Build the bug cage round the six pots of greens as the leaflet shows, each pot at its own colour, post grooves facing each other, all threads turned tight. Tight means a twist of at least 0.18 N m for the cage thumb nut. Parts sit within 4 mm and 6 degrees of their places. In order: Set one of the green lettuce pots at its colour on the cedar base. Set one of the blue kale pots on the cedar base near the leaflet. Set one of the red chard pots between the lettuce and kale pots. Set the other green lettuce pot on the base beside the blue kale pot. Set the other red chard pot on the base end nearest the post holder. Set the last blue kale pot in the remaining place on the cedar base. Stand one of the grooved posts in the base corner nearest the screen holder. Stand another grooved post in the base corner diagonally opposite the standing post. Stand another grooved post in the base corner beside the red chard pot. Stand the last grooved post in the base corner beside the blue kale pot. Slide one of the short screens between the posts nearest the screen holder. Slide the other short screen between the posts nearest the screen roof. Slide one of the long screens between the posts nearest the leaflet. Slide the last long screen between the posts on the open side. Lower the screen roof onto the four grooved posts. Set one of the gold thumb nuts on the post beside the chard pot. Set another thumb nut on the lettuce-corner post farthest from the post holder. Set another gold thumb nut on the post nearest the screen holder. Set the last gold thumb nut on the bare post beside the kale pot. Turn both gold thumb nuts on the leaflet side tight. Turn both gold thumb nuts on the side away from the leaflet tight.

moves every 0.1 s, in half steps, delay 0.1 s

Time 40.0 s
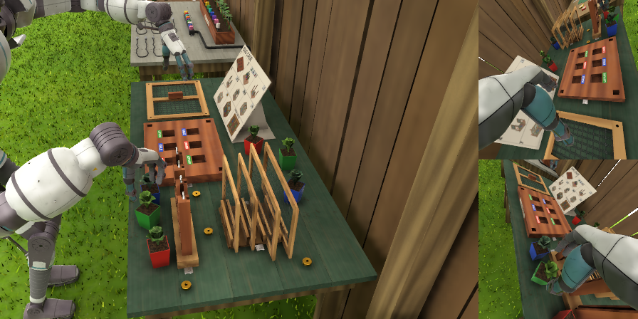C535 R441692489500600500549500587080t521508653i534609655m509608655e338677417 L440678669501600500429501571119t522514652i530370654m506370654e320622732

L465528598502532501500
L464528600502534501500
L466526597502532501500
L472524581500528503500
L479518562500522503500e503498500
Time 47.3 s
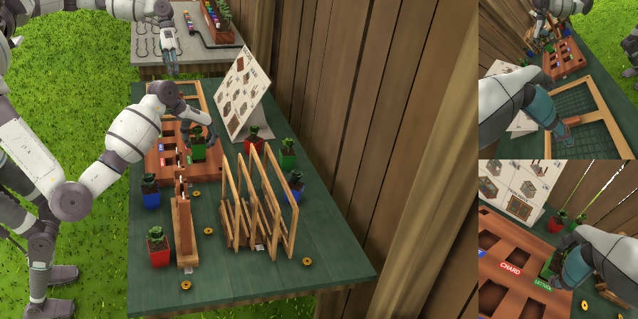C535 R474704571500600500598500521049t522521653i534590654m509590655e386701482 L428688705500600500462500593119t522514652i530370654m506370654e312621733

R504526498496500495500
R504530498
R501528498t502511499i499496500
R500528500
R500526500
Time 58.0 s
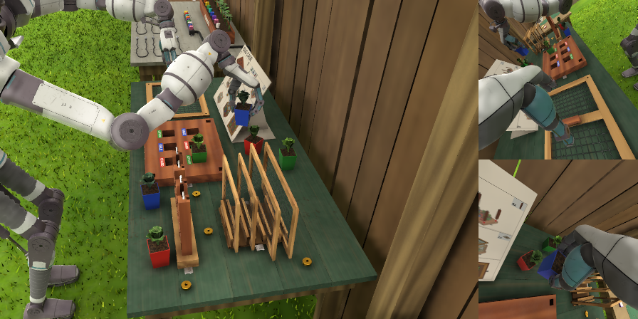C535 R512678592496597476598499480049t522521653i533590654m509590655e422669526 L428688705500600500462500593119t522514652i530370654m506370654e312621733

R417546556499480502500e468544499
R417548553499480502500e468542496
R415546552500480503500
R413546551500480503500
R413546548502480501500
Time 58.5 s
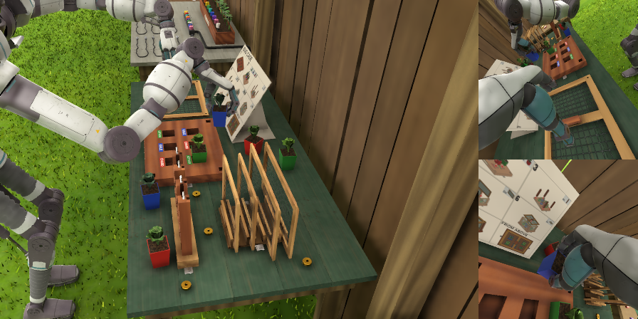C535 R490690607501597476600499500049t522521653i533590654m509590655e413681526 L428688705500600500462500593119t522514652i530370654m506370654e312621733

R412546545502480501500
R416544540499480502500e466534495
R430540535499484502500e474526495
R447532525502488501500
R471518513
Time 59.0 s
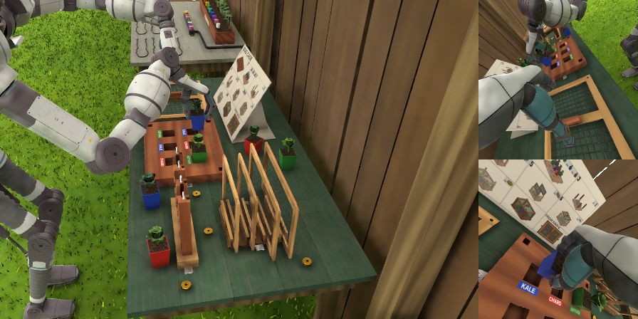C535 R467702619505597476598499518049t522521653i533590654m509590655e403692526 L427688705500600500462500593119t522514652i530370654m506370654e312621733

R492506504
hold
R500498500499500502500
R500498500
R500502500
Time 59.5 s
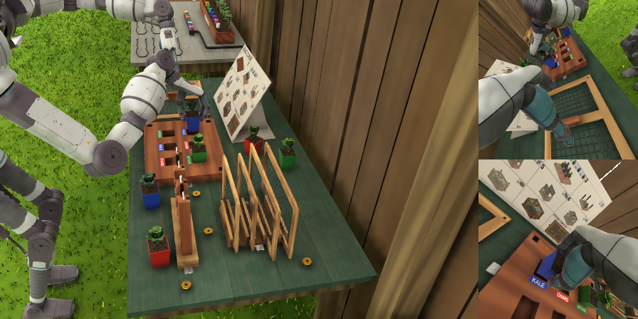C535 R463704621505597476598500520049t522521653i533590654m509590655e401693526 L428688705500600500462500593119t522514652i530370654m506370654e312621733

R501514498497500500500
R502524497497498500500
R503528500
R500528500
R500528500
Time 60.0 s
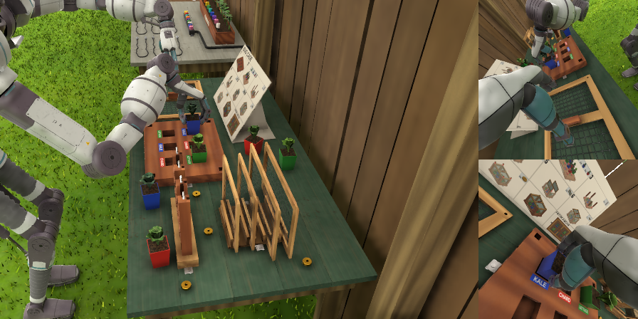C535 R464708620505597475598501521049t522521653i533590654m509590655e400694525 L428688705500600500462500593119t522514652i530370654m506370654e312621733

R500526500
R500516500
hold
Rt502510499i500496500m500494498
hold
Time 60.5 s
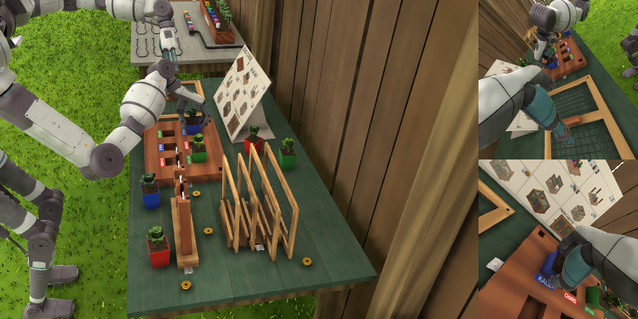C535 R464713620505597475598500521049t522521653i533590655m509590655e398696524 L427688705500600500462500593119t522514652i530370654m506370654e312621733

Rt501507499i500497500m500496499
Rt500503500i500499500m500499500
Rt499500500i500500499m500501500
Rt500499500i500501500
Ri500501500m500501500
R500502500498500499500t500499500i500501500m500501500
Rt500497500i500503500m500503500
Rt500494500i500508500m500508500
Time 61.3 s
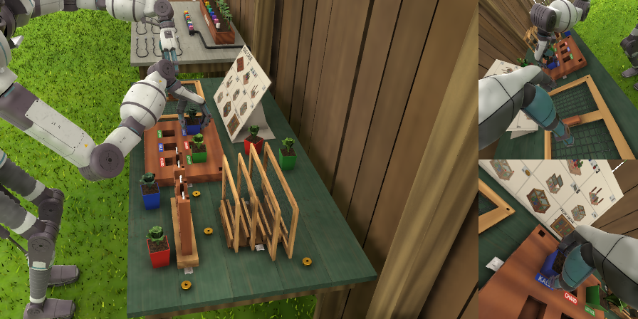C535 R464714620505597475598500521052t522519653i534592655m509592655e398696524 L428688705500600500462500593119t522514652i530370654m506370654e312621733

Ri500509500m500509500
Rt500497500i500506500
hold
Rt500501500
hold
hold
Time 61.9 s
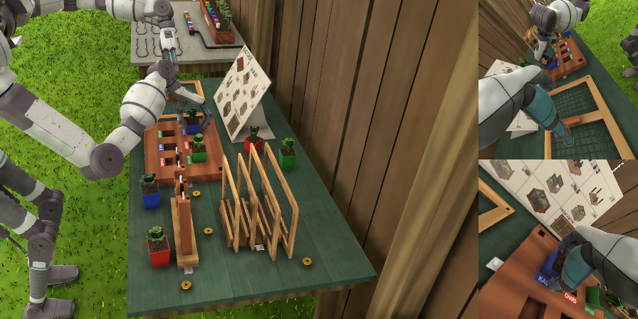C535 R464714620506597474598500521067t521514653i534601655m509602655e398696524 L428688705500600500462500593119t522514652i530370654m506370654e312621733

R500472500e513490502
R500442500t500498500i500502500m500501500e521480508
R500416500t500495500i500505500m500505500e528472516
R503404500t500493500i500507500m500507500e532466521
R518404493m500505500e537460517
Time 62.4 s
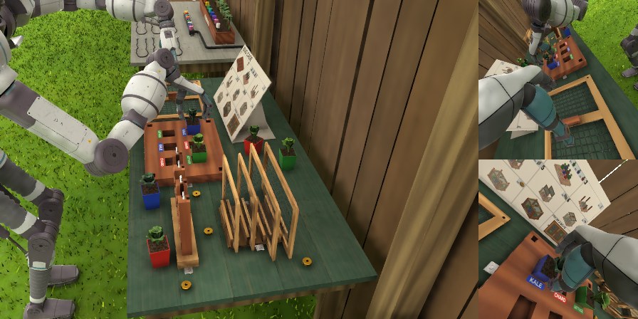C535 R464700620506597475598500521072t521512653i534604655m509604655e402692526 L428688705500600500462500593119t522514652i530370654m506370654e312621733

R539414484
R567448472499502502500
R589478463502506501500
R597496459504516498500
R597502459508528493500
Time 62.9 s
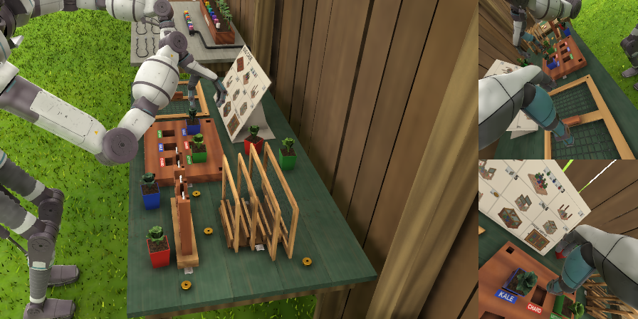C535 R480685614504597475598500518080t521508653i534608655m509608655e411683527 L427688705500600500462500593119t522514652i530370654m506370654e312621733

R597506459512540491500e514482501
R598508458515548493500e515480511
R598508458516552495500e515478521
R598508458518554493500
R598512458518552493500
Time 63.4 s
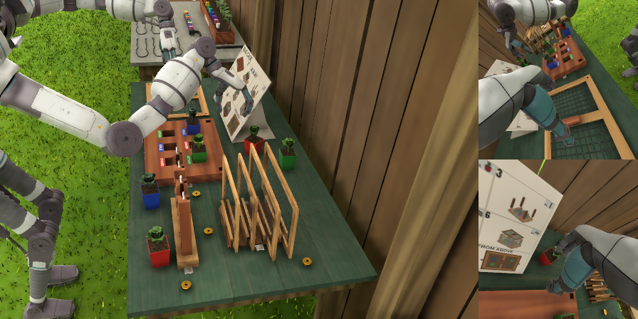C535 R506686603500599486597497477080t521508653i534608655m509608655e416677529 L427688705500600500462500593119t522514652i530370654m506370654e312621733

R594516460516550495500
R575526466515542496500
R555526476511530495500
R529520487505516496500
hold
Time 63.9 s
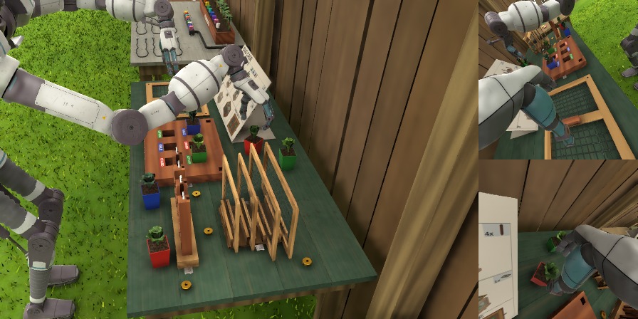C535 R526692594499600500582501443080t521508653i534608655m509608655e419669537 L428688705500600500462500593119t522514652i530370654m506370654e312621733

hold
hold
R499522502
R496546505500502500500
R495562506
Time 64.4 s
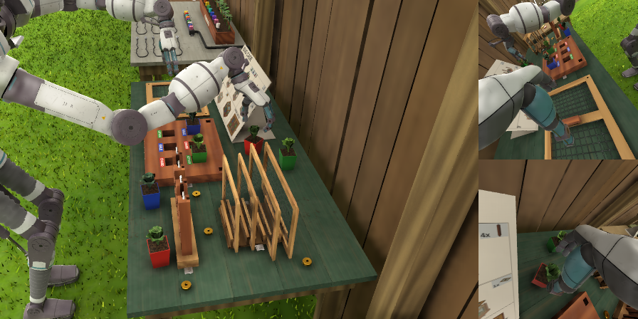C535 R526695595500600500581500442080t521508653i534608655m509608655e419670537 L427688705500600500462500593119t522514652i530370654m506370654e312621733

R496566505e487518498
R497570500e488518496
R501562498e488518499
R500550500e490514500
R500536500
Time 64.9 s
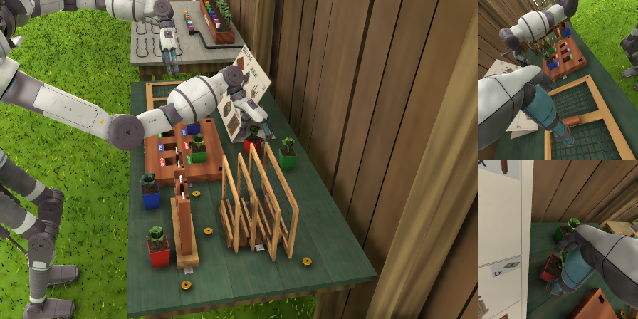C535 R526712595500600500581500442080t521508653i534608655m509608655e415674538 L427688705500600500462500593119t522514652i530370654m506370654e312621733

R500516500
hold
R500500500
Rt500502500i500498500m500498500
Rt500506500i500495500m500495500
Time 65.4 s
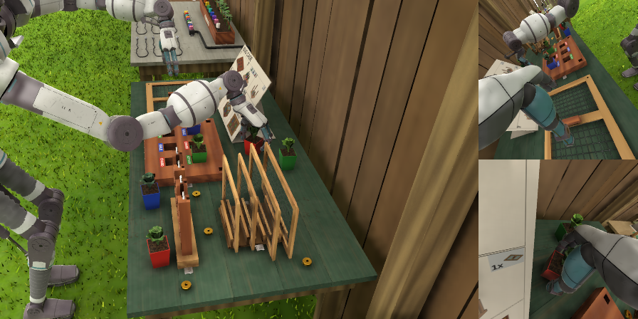C535 R526716596500600500581500442080t521508653i534608655m509608655e414676538 L427688705500600500462500593119t522514652i530370654m506370654e312621733

Ri500495500
Ri500495500m500495500
Rt500504500i500495500m500495500
Ri500495500m500495500
Rt500504500i500495500m500495500
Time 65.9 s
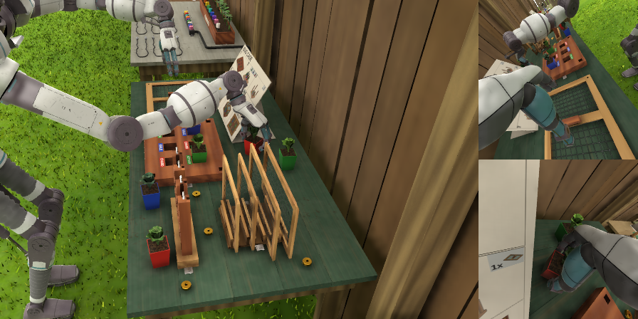C535 R526716596500600500581500442065t521515653i534600655m509600655e414676538 L427688705500600500462500593119t522514652i530370654m506370654e312621733

Rt500504500i500495500m500495500
Rt500504500i500495500m500495500
Rt500504500i500495500m500495500
Rt500504500i500495500m500495500
Rt500504500i500495500m500495500
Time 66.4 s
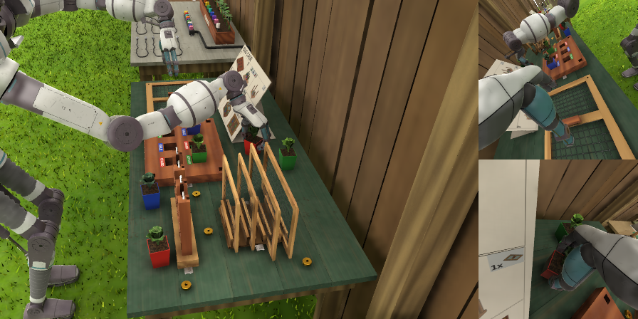C535 R526716596500600500581500442052t522520653i534592655m509592655e414676538 L427688705500600500462500593119t522514652i530370654m506370654e312621733

Rt500501500i500499500m500499500
Rt500505499i500499499m500498499
Rt500509499i499498500m500497499
Rt500510498i499496499m500496498
Rt501509499
Rt501510499i500494499m500494499
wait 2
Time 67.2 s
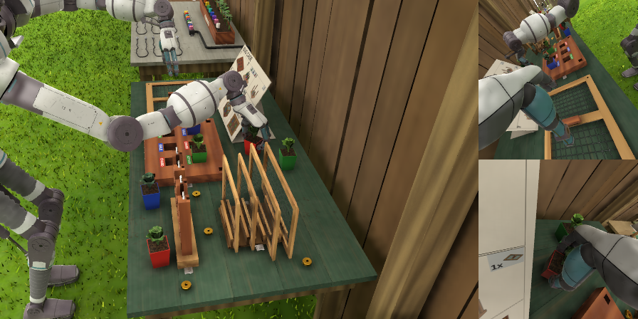C535 R526716596500600500581500442049t522522653i533591654m509591654e414676538 L428688705500600500462500593119t522514652i530370654m506370654e312621733

hold
R500488500
R497476500
R487466501500496500500
R473460500500488500500
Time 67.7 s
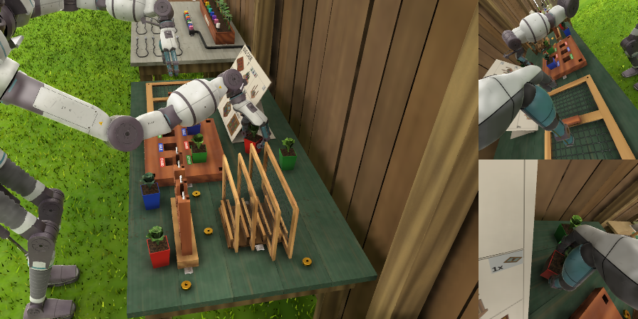C535 R526713596500600500581500442049t522521653i534590654m509590655e415676538 L428688705500600500462500593119t522514652i530370654m506370654e312621733

R450448501500478500500
R428444500500470500500
R417458498500466500500e475544439
R411478499499464502500e472544437
R410494501499462502500e467544441
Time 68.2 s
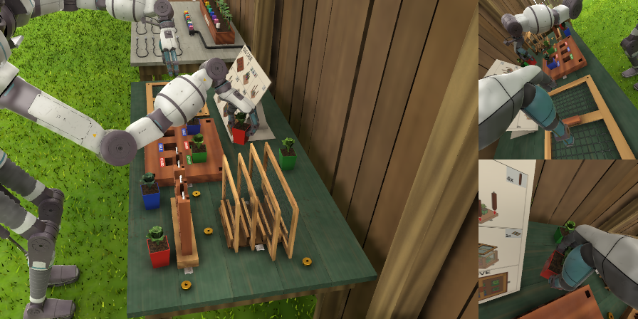C535 R511701596501600500592499460049t522521653i534590654m509590655e410684526 L427688705500600500462500593119t522514652i530370654m506370654e312621733

R412498502500462503500e476530428
R410500501500464503500e486516418
R411502499500464503500e482516427
R410510501500462503500e471524439
R412512502500462503500e467524446
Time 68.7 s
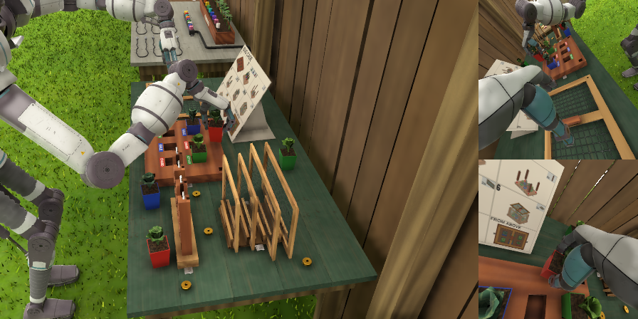C535 R487700596502600500600498494049t522521653i534590654m509590655e403693507 L428688705500600500462500593119t522514652i530370654m506370654e312621733

R423514500500468503500e470520453
R438514499500474503500e476514462
R463512500500484503500
hold
hold
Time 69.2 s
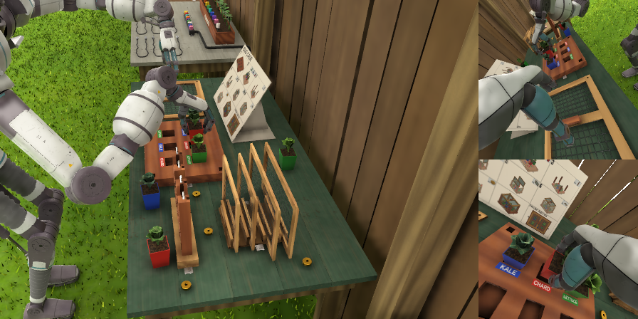C535 R468703596502600500598499520049t522521653i534590654m509590655e396697495 L427688705500600500462500593119t522514652i530370654m506370654e312621733

R502500501500500503500
hold
hold
R499512502500500497500
R499526502496500495500
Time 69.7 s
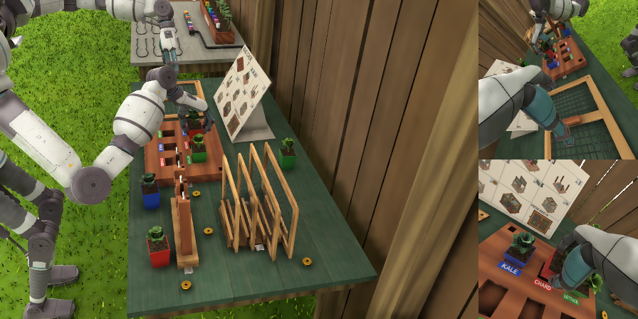C535 R468704596500600500598500520049t522521653i534590654m509590655e396697495 L428688705500600500462500593119t522514652i530370654m506370654e312621733

R497532500
R498528499
R500528500
R501526498
R500516500
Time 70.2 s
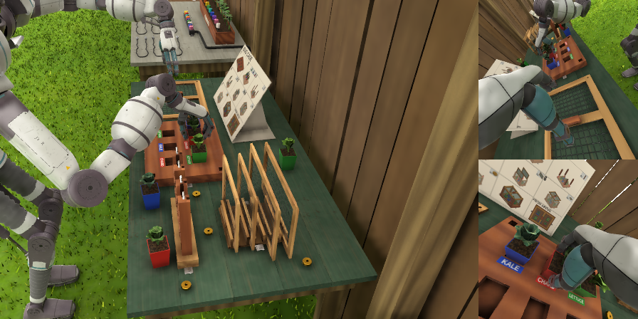C535 R468711596502600498598498521049t522521653i534590654m509590655e393699494 L428688705500600500462500593119t522514652i530370654m506370654e312621733

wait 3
Rt500505499i500498499m500497499
Rt500499500i500499500m500499500
Ri500501500m500501500
hold
Rt500499500i500501500m500501500
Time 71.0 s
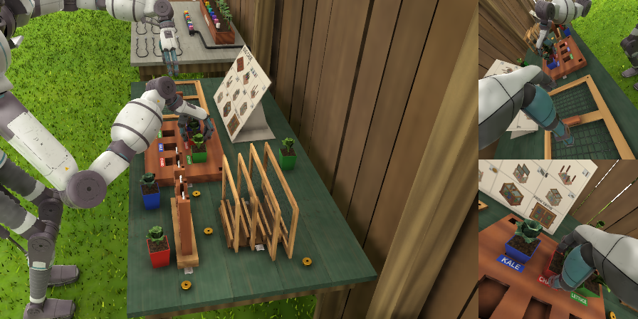C535 R468713596502600498598498521051t521520653i534591654m510591655e392700494 L427688705500600500462500593119t522514652i530370654m506370654e312621733

Ri500502500m500501500
Rt500495500i500505500m500506500
Rt500493500i500509500m500510499
Rt500496500m500508499
Rt500499500
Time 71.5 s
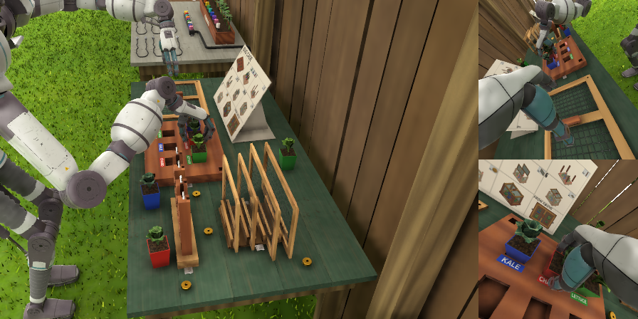C535 R468713596502600498598498521062t521516653i534597654m510598655e392700494 L427688705500600500462500593119t522514652i530370654m506370654e312621733

hold
hold
Rm499500500
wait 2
R500472500
R500442500t500498500i500502500m500501500e525482506
R502414501t500495500i500505500m500505500e536472512
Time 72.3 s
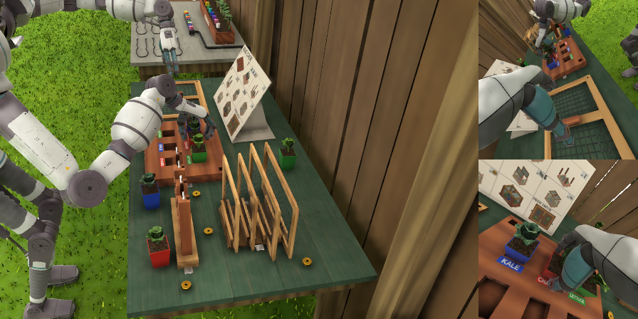C535 R468709596503600499598498521067t521514653i534601654m509602654e393700494 L428688705500600500462500593119t522514652i530370654m506370654e312621733

R506402499t500494500i500507500m500507500e541468518
R525404493t500495500e546464522
R547420487500502500500e547460517
R575448483e543460509
R594474477500502500500e538464503
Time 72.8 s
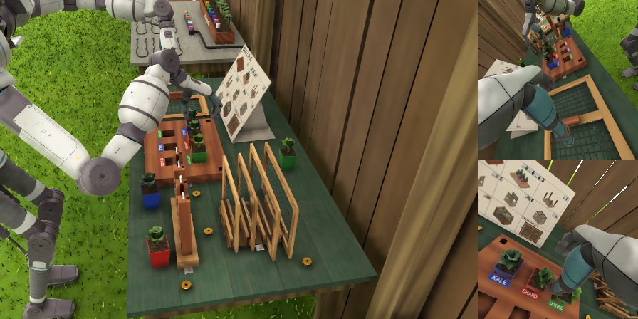C535 R475686594503600499598497520080t521508653i534608654m509608654e404691498 L427688705500600500462500593119t522514652i530370654m506370654e312621733

R603494471502502501500e530468500
R606500471502502501500e527470500
R605504472e526468502
R603506474501502498500e526468505
R603504474502504497500e527466507
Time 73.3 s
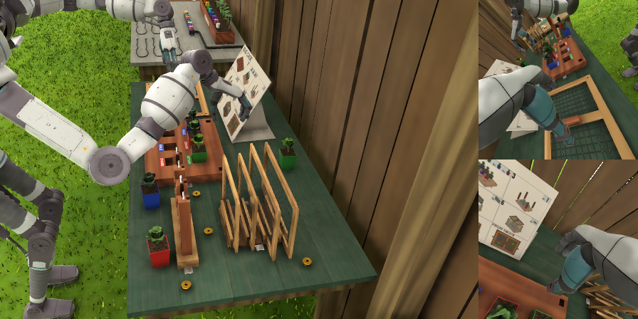C535 R503685587501600498598500518080t521508653i534608654m509609654e413681499 L427688705500600500462500593119t522514652i530370654m506370654e312621733

R605508472501504498500e529466511
R605506472501502498500e531462515
R605506472501502498500e531460518
R605506472502504497500e531454522
R605510472
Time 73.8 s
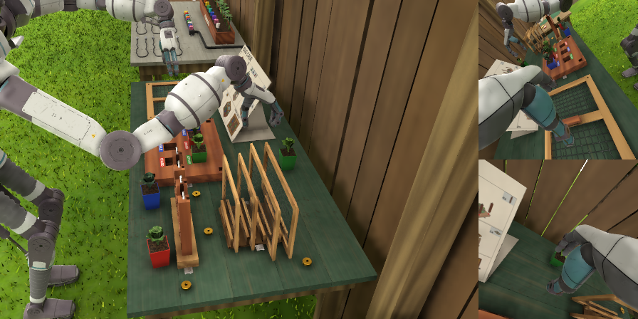C535 R531686580500600499599500516080t521508653i534608654m509609654e422670504 L428688705500600500462500593119t522514652i530370654m506370654e312621734

R603512474501502498500
R598522475501502498500
R583526479502502497500
R562526483
R533518492500502497500
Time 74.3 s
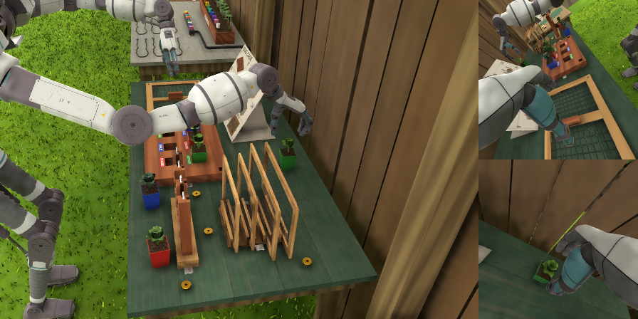C535 R556690573499600500599501514080t521508653i534608654m509609654e430655514 L428688705500600500462500593119t522514652i530370654m506370654e312621733

hold
hold
hold
hold
hold
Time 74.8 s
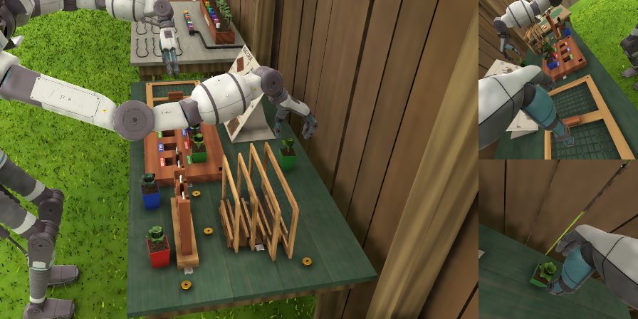C535 R559692573500600500599500514080t521508653i534608654m509609654e431652517 L427688705500600500462500593119t522514652i530370654m506370654e312621733

hold
R502500501
hold
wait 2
R496522502
R494546505500498500500
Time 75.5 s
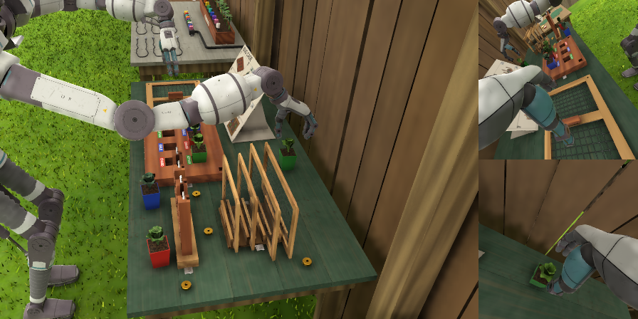C535 R559692573500600500599500514080t521508653i534608654m509609654e431652517 L427688705500600500462500593119t522514652i530370654m506370654e312621733

R492564507
R495568506
R498570503
R500564500
R498554499
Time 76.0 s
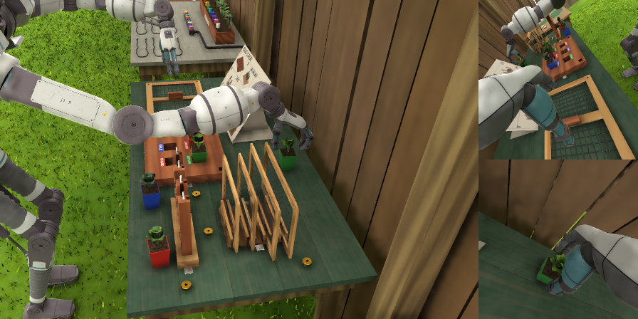C535 R558708575500600500599500515080t521508653i534608654m509609654e429657519 L428688705500600500462500593119t522514652i530370654m506370654e312621733

R498538499
R500518500
hold
hold
Rt500503500i500498500m500498500
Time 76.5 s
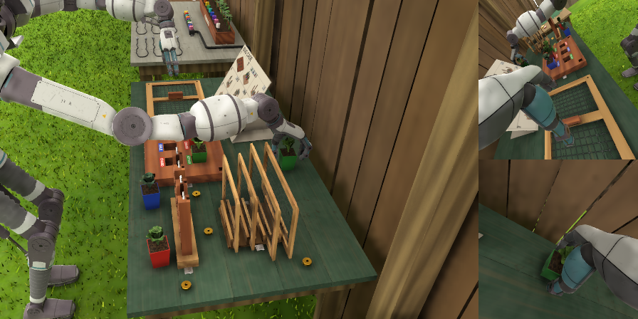C535 R557716574500600500599500515080t521508653i534608654m509609654e428659520 L428688705500600500462500593119t522514652i530370654m506370654e312621733

Rt500506500i500494500m500495500
hold
Rt500505500i500494500m500495500
Rt500504500i500495500m500495500
Rt500504500i500495500m500495500
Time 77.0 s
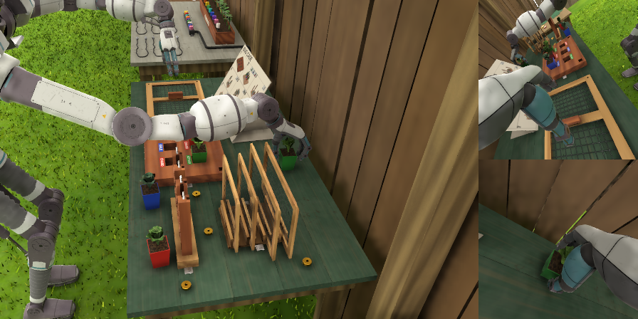C535 R557716574500600500599500515068t521514653i534601654m509603654e428659520 L428688705500600500462500593119t522514652i530370654m506370654e312621733

Rt500504500i500495500m500495500
Rt500504500i500495500m500495500
Rt500504500i500495500m500495500
Rt500504500i500495500m500496500
Rt500504500i500495500m500496500
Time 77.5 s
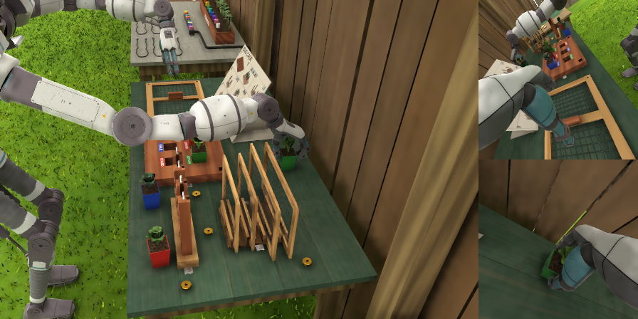C535 R557716574500600500599500515054t521520653i534594654m509595654e428659520 L428688705500600500462500593119t522514652i530370654m506370654e312621733

Rt500504500i500495500m500496500
Rt500499500i499501500m500496500
Rt500502500i499499500m501500500
Rt501507499i499497499m500499499
Rt501511498i500495499m500498499
Rm500497499
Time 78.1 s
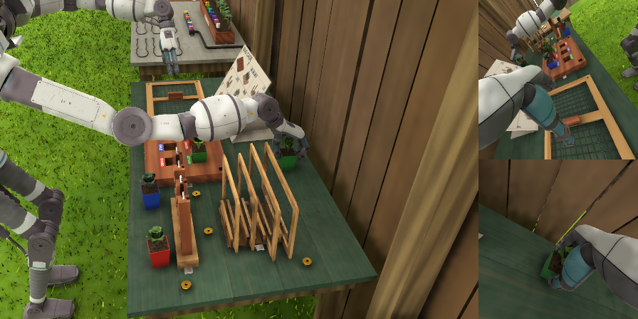C535 R557716574500600500599500515051t521521653i533591655m509592654e428659520 L427688705500600500462500593119t522514652i530370654m506370654e312621733

Ri500494499m500496499
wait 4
R500498500
hold
hold
hold
R500488500
R496476502500498500500
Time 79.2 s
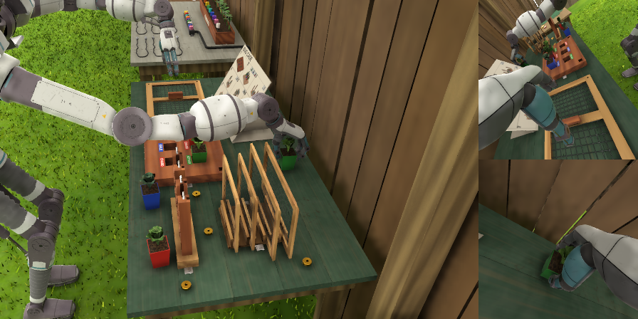C535 R557716574500600500599500515049t521522653i534591654m509592654e428659520 L428688705500600500462500593119t522514652i530370654m506370654e312621733

R482468507500492500500
R462468512500486500500e488526459
R437464518500476500500
R418456527500468500500
R408452531502464501500
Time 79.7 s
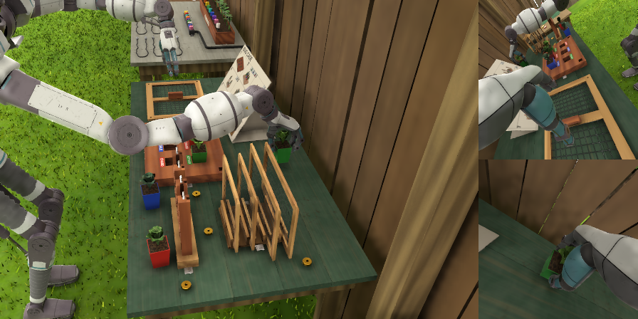C535 R550708577501600500597499525049t521522653i534591654m509592654e425665512 L428688705500600500462500593119t522514652i530370654m506370654e312621733

R405450532500462503500
R405452532500462503500
R408452531500462503500
R408454531500462503500
R406450533500462503500e494504471
